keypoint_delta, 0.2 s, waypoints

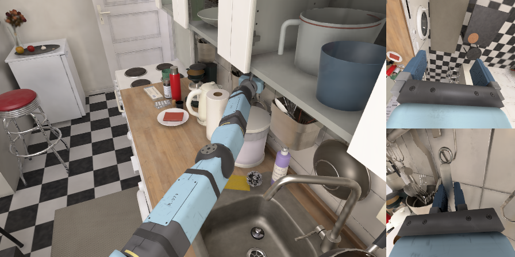R 260 457 997, 54 -12 84, 84 -3 -54, 17. L -590 202 454, 0 100 0, -94 0 -34, 94. Camera 846, -2 59 81, 100 4 0

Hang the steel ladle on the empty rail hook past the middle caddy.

R504508503515505491487506509 L504501504499499499499500499
